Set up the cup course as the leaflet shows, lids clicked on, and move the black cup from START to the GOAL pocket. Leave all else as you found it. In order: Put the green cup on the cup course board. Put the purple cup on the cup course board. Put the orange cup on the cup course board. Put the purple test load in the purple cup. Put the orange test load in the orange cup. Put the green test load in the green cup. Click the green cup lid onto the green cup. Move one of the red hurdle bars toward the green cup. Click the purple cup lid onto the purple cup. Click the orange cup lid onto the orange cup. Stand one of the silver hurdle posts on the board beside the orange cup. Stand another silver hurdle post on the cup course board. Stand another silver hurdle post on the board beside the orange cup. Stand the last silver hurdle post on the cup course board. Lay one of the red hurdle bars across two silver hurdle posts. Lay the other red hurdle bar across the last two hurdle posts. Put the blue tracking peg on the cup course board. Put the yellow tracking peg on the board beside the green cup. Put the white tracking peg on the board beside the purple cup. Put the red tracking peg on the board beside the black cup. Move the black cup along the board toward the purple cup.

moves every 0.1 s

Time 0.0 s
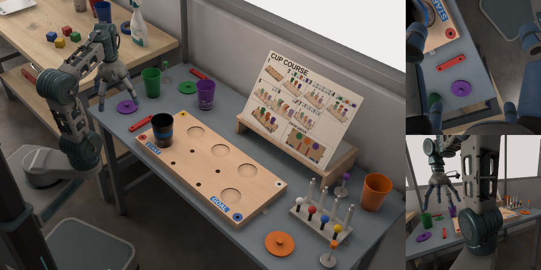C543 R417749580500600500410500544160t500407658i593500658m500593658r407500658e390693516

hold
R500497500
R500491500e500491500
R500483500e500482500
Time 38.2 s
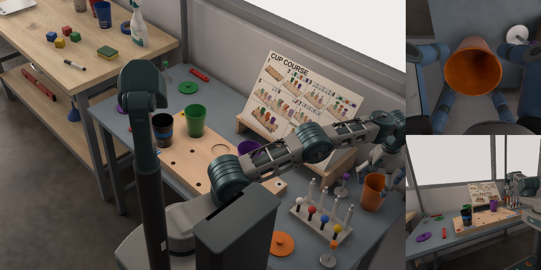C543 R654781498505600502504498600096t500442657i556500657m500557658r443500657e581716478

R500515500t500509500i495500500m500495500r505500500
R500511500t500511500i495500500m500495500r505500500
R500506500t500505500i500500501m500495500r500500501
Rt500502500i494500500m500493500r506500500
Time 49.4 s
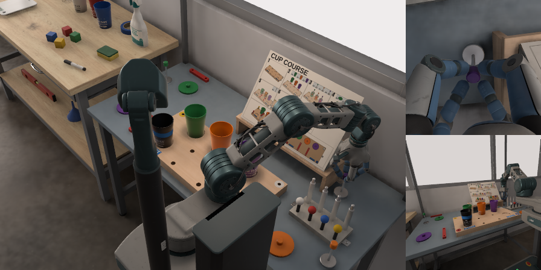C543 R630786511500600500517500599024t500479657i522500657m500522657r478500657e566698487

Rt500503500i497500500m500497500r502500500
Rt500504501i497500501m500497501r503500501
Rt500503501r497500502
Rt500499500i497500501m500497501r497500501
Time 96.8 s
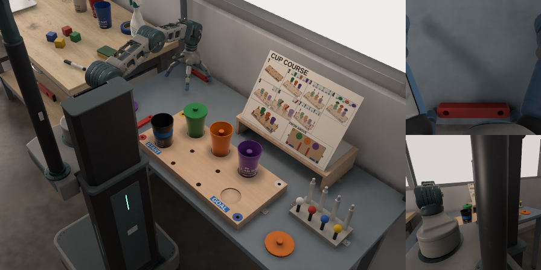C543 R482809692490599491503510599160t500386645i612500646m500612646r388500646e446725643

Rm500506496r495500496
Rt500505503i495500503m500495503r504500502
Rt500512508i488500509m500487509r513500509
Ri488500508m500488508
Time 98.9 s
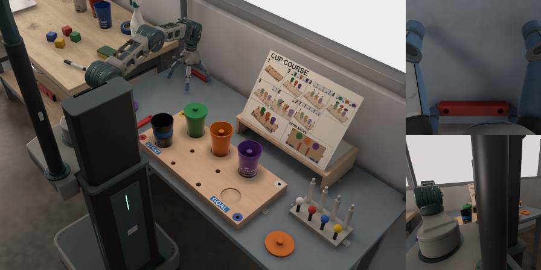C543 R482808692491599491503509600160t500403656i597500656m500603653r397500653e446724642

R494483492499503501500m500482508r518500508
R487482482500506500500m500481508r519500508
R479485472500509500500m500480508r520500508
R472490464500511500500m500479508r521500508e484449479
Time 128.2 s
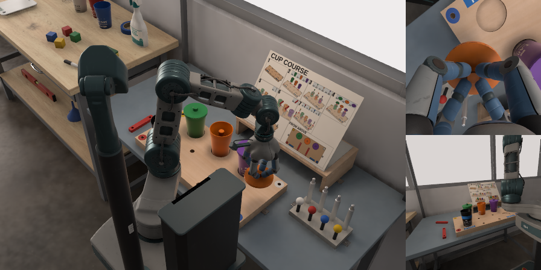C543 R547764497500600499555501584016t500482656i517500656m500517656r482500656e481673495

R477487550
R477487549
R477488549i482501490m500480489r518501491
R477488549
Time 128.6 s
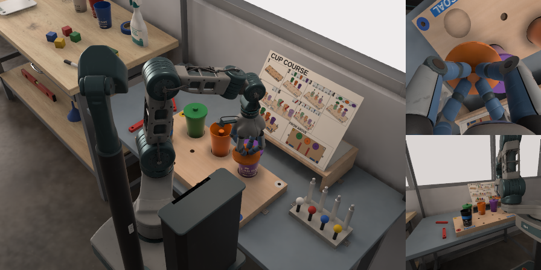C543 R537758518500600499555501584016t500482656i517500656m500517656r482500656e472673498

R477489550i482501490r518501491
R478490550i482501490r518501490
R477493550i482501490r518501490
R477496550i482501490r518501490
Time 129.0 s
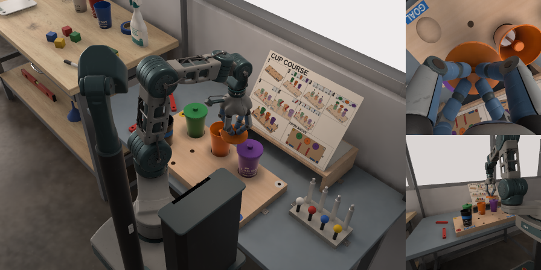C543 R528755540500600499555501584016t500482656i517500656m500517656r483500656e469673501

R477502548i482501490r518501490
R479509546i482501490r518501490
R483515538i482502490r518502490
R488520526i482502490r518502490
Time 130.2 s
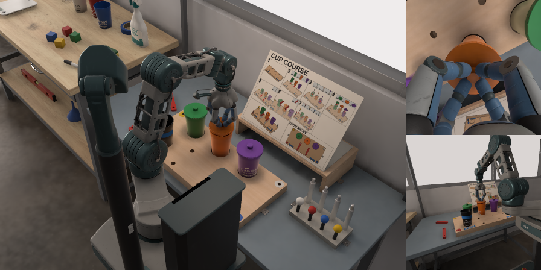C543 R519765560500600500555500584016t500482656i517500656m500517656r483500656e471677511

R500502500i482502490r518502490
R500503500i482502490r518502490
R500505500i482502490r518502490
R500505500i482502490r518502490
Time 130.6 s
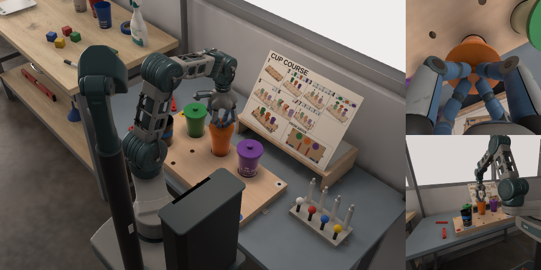C543 R519767560500600500555500584016t500482656i517500656m500517656r483500656e471677512

R500506500i482502490r518502490
R500505500i482502490r518502490
R500505500t500511495i482502490r518502490
R500506500i482502490r518502490
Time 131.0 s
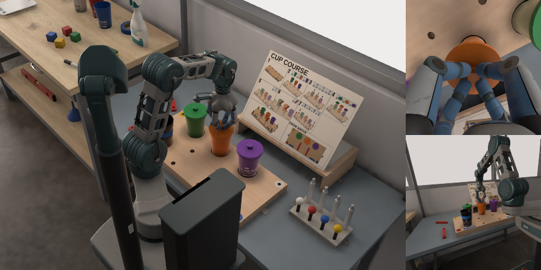C543 R519769560500600500555500584016t500482656i517500656m500517656r483500656e472677512

R500506500i482502490r518502490
R500507500i482502490r518502490
R500509500i482503490r518503490
Ri482503491r518503491
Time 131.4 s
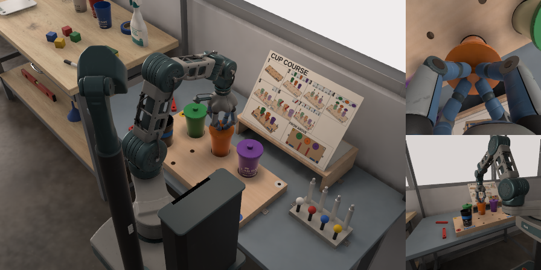C543 R519770560500600500555500584016t500482656i517500656m500517656r483500656e472677513

Rt500512494m500481490
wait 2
R500504500
R500501500t500509496i486500493m500485493r514500493
R500501500t500503499i495500498m500495498r505500498
R500501500t500499500i501500500m500501500r499500500
Rt500497500i503500500m500503500r497500500
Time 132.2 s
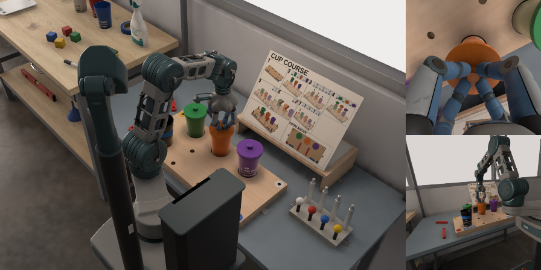C543 R519770560500600500555500584018t500481657i518500656m500518657r482500656e472677512

Rt500495500i505500500m500505500r495500500
Rt500493500i507500500m500508500r493500500
Ri506500501r494500501
hold
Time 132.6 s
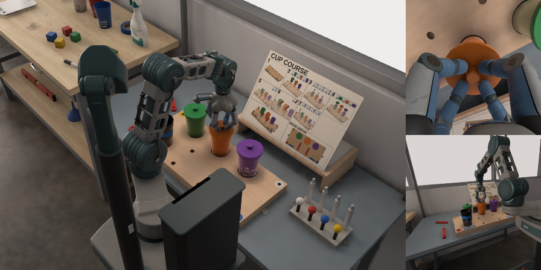C543 R519770560500600500555500584031t500474657i525500657m500525657r475500657e472678512

Rt500499501
hold
Ri501500500
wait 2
R500490499t500502499i498500499m500498499r502500499
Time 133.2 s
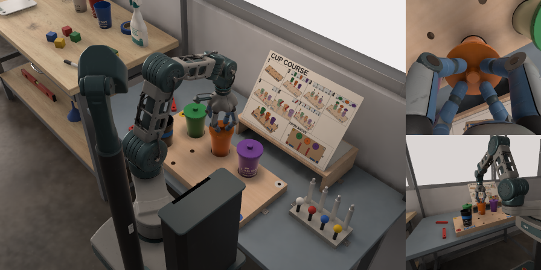C543 R519770560500600499555500584034t500473658i527500657m500527657r474500657e472677512

R502480498t500505498i493500498m500494498r507500498
R509476494500498500500t500502500i499500500m500499500r502500500
R517478487500496500500t500503499i496500499m500496499r505500499
R528485478500494500500t500498501i503500502m500502502r497500502
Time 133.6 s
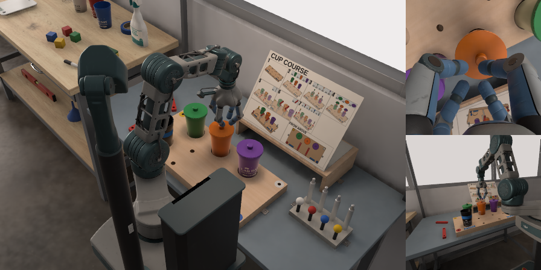C543 R524760556500600500551500586027t500477657i523500656m500523656r478500656e472676510

R537491471500493500500i502500501r497500501
R542498467500493500500
R543503466500492500500
R543506466500492500500
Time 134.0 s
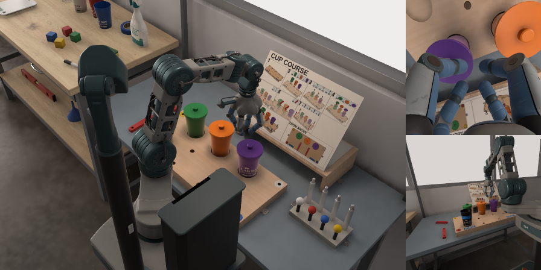C543 R541760542500600500541500591031t500475657i525500657m500526658r475500657e480676506

R543506466500492500500
R543506466499492500500
R542506467499492500500
R542506467500492499500
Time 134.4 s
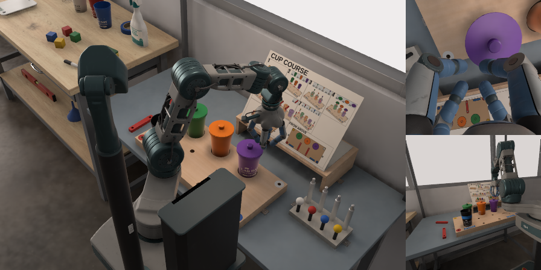C543 R559762528499600500530500595032t500475657i525500657m500526658r475500657e492677504

R543506466500492499500
R542506466500492499500
R542507467500492500500
R542507467500492500500
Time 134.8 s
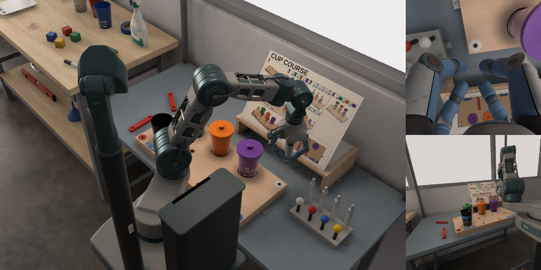C543 R577765513499600500518500598032t500475657i525500657m500526658r475500657e507680500

R543507467500493499500e535514490
R541507467500493499500
R537508470500493499500
R529508477500495499500
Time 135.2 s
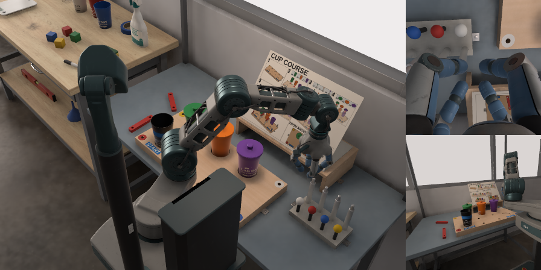C543 R593768499499600500508500600032t500475657i525500657m500526658r475500657e522686495

R518508486500497499500
R507504494500498499500
R502501498
hold
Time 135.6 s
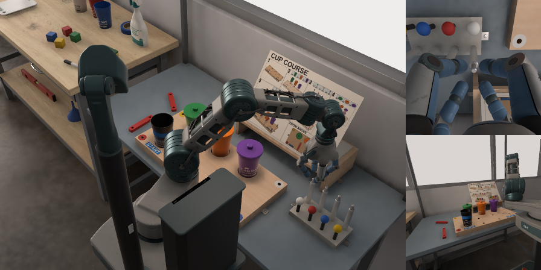C543 R597770497500600500505500600032t500475657i525500657m500526658r475500657e527688493

hold
R500509501i499500500m500498500r501500500
R500519500t500504499i495500498m500494498r506500498
R500527500t500501500i499500500m500499500r501500500
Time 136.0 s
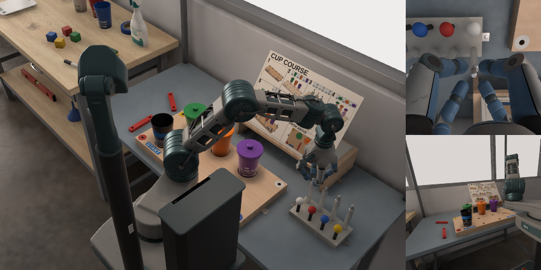C543 R597775497500600500505500600027t500477657i523500657m500523657r477500657e527689493

R500530500t500503499i495500498m500495498r505500498
R500528501t500499501i501500501m500501501r499500501
R500523500t500504501i496500501m500496501r503500501
R499517500i498500501m500497501
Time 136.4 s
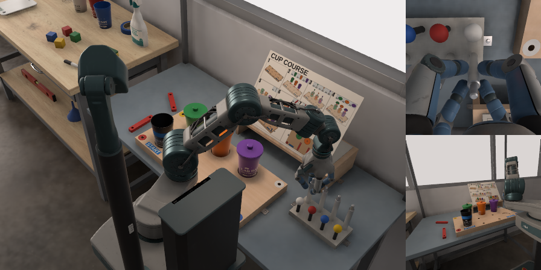C543 R597786497500600500505500600023t500478658i521500657m500521658r479500657e530692493

R500512500t500505500i496500501m500495500r504500501
R500506500t500506500i495500500m500494500r505500500
R500502499i495500500r505500500
Rt500504498i495500497m500495497r505500497
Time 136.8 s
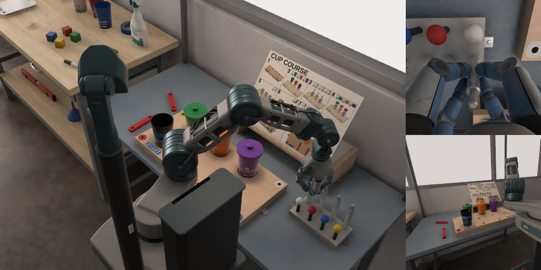C543 R597789497500600500505500600015t500483659i517500658m500517659r483500658e531693493

Rt500508495i489500494m500487493r512500494
Rt500510494i486500492m500485491r514500492
R500494500t500508496i489500494m500487493r512500494
R500483500t500510495i485500492m500483491r515500492
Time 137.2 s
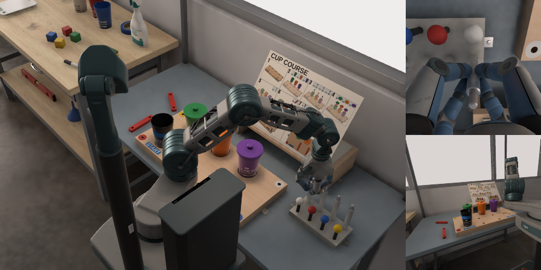C543 R597787497500600500505500600013t500484657i516500657m500516657r484500657e531693493

R497474500500501500500t500511494i484500491m500482490r517500491
R490471500i483500490m500481489r517500490
R478472500500503500500
R464476501500506500500t500512494r518500490
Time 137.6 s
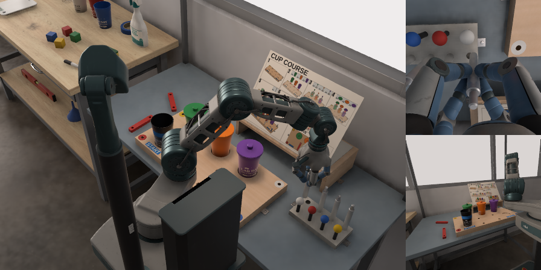C543 R590776497501600500509500600012t500484657i516500656m500516657r484500657e524687493

R452481503500508501500t500512493i482500490m500480488
R447486504500509501500
R446490506500510501500
R445493509499510501500
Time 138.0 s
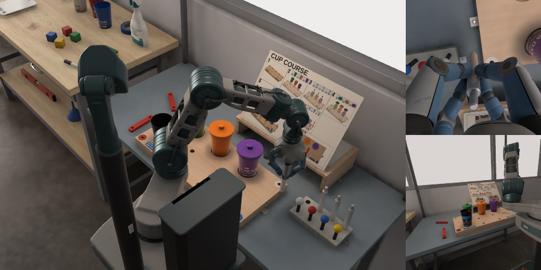C543 R568770499501600500522499597012t500484656i516500656m500516657r484500657e504679495

R445496512499510501500
R446497515500509501500
R447497517500509501500
R448498520500510501500
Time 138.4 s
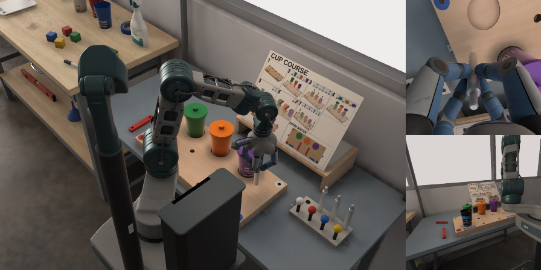C543 R546769506501600500536500593012t500484656i516500656m500516657r484500657e483674497

R449499523500510501500
R451499525500509501500
R453498528500509501500
R454498531500510501500
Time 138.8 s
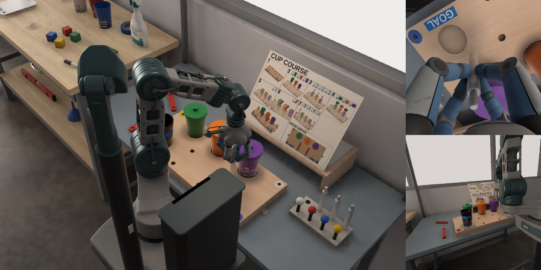C543 R525768518501600500549500587012t500484656i516500656m500516657r484500657e465673497

R456499534500509501500
R458499536500509501500
R460500538500509500500
R462501540500510500500
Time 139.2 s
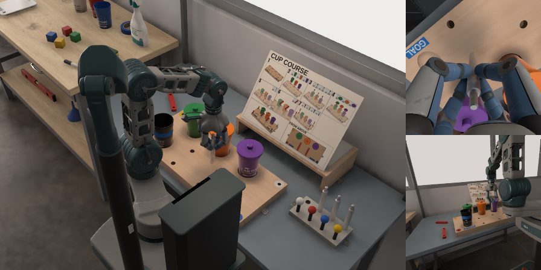C543 R508768533501600499560500580012t500484656i516500656m500516657r484500657e455672496

R464503542500510501500
R467504543501509501500
R470508543501509500500
R473512541501508500500
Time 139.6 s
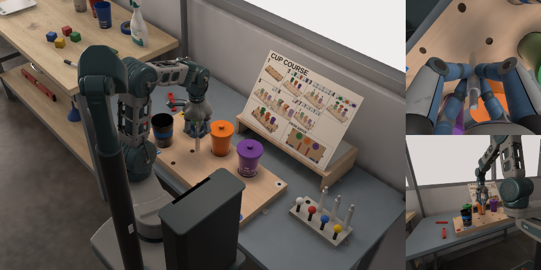C543 R494771551500600499571500571012t500484656i516500656m500516657r484500657e454673500

R480516532501506500500
R489517520501504500500
R495512509
R499505503
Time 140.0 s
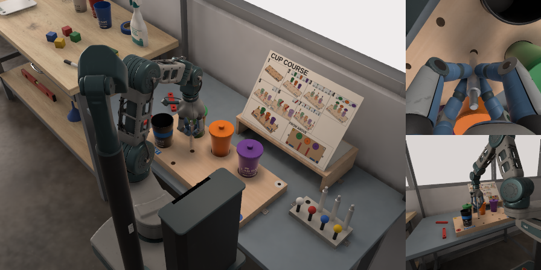C543 R490777559501600499574500567012t500484656i516500656m500516657r484500657e455675507

R500501500
hold
hold
R501500500
R501502500
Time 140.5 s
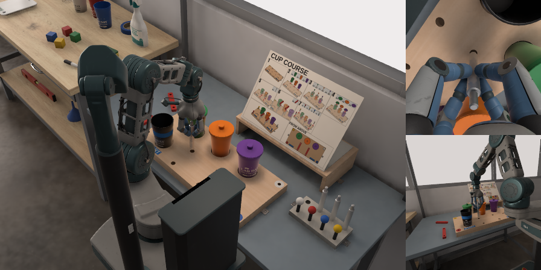C543 R490777559500600500574500567012t500484656i516500656m500516657r484500657e455675507

R500504500
R500506500
R500506500t500512494m500479487
R500505500
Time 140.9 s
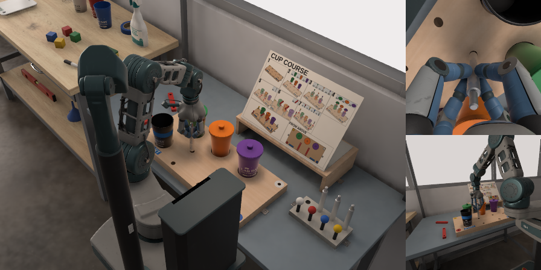C543 R490780559500600500574500567012t500484656i516500656m500516657r484500657e456676508

R500505500
R500505500
R500506500
R500506500
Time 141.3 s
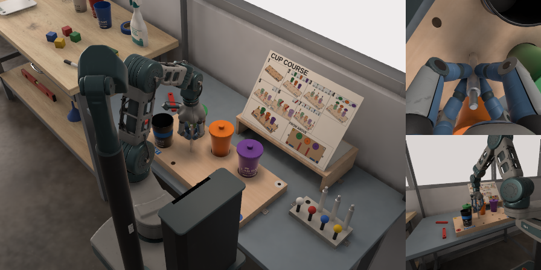C543 R490782559500600500574500567012t500484656i516500656m500515657r484500657e457676509

R500505500
R499505500
R500505500
R500506500
